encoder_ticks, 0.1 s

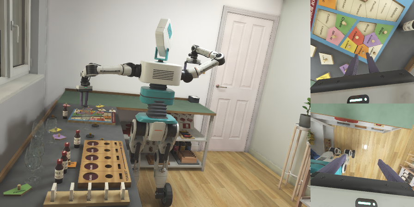R joints 17 124 12 115 -47 101 -152, 282 -373 423, 0 0 -100, 0 -100 0, 128. L joints 99 111 -114 101 -96 77 23, 235 594 80, -3 -2 -100, -53 85 0, 31. Torso joints 375. Base. Camera -1830 495 614, 94 -25 -22, -22 -97 13
2246,3457,2182,3359,1517,3193,315,128,3177,3313,750,3201,959,2926,2315,31,375,0,0,2048

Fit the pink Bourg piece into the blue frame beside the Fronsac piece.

2245,3457,2182,3359,1517,3192,315,128,3182,3265,754,3132,954,2877,2388,31,375,0,0,2048
